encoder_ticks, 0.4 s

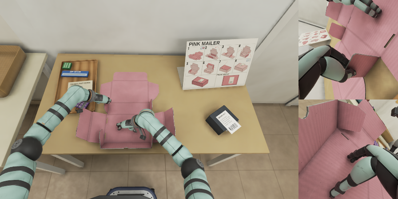R joints 44 18 -40 75 84 -74 -22, 487 2 13, 1 3 -100, 17 99 4, 78, tips 12 -8 104, 17 84 106, 4 80 105. L joints 62 31 -49 51 109 -63 -65, 631 126 65, 34 0 -94, -1 100 0, 0, tips 14 -34 103, 17 -44 104, 7 -44 105. Torso joints 282. Base. Camera 178 -86 897, 49 -4 -87, -1 -100 4
2552,2255,1594,2903,3007,1201,1801,78,12,-8,104,17,84,106,4,80,105,2750,2401,1488,2633,3293,1335,1305,0,14,-34,103,17,-44,104,7,-44,105,282,0,0,2048

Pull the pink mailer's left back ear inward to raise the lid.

2547,2250,1595,2886,3008,1210,1781,78,12,-6,105,17,85,106,4,85,106,2723,2457,1474,2764,3253,1361,1381,0,16,-59,90,16,-29,96,4,-34,99,281,0,0,2048
